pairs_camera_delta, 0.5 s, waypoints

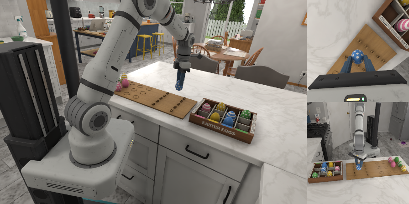R 149 -114 964, -6 87 48, 22 48 -85, 36. Base. Camera 475, 6 -87 -48

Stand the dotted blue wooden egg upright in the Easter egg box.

position x=+171 y=+53 z=-95 rotation rx=-0.2 ry=+0.1 rz=-0.2 grip=-2 | base forward=+0 left=+0 turn_left=+0.0
